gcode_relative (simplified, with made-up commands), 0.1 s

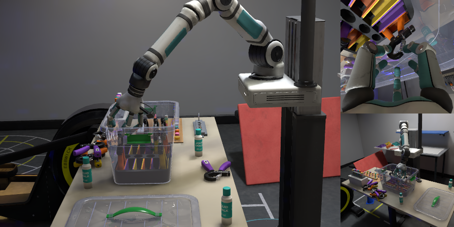R 656 317 187, 41 -12 -90, 91 2 41, 55, tips 0 -34 147, 32 -10 147, 22 31 146, -20 28 147, -33 -10 147. Base. Camera 452 2100 718, 1 -97 -26, -100 0 -3

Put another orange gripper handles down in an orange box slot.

G91 G1 X0.0 Y0.0 Z0.0 A0.0 B0.0 C0.0 S53.5
M100 (middle) -1.4 -2.6 1.1
